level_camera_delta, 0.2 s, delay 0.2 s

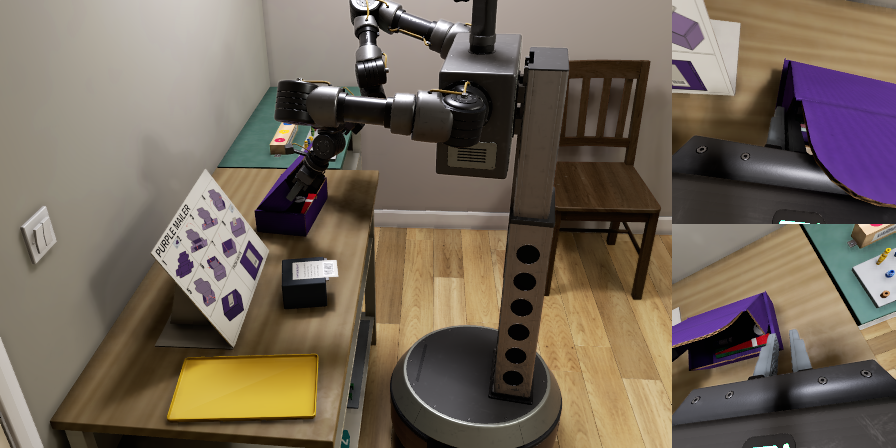R -51 823 1937, -63 76 17, 31 4 95, 17. L -169 884 1686, -57 81 15, 27 2 96, 2. Base. Camera 1015, -2 50 86, 100 5 0

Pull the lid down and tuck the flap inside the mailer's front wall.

R473437510455546485569 L500501502500500500502 B500500500
